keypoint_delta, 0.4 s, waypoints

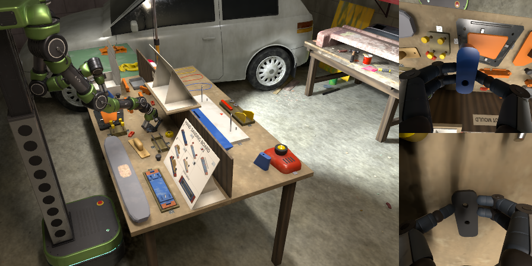R -312 1175 1854, 3 100 2, -80 3 -60, 34, tips 0 -26 128, 12 26 130, -12 26 130. L -601 949 1917, 12 99 6, -41 -1 91, 22, tips 0 19 129, 12 -20 130, -12 -20 130. Base. Camera 1154, -1 54 84, 100 1 0

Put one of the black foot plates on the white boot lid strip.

R500474500485501489515499511t500513495i500491497m500490497 L501499500505500487493500513t500491495i500508497m500508496 B499500500
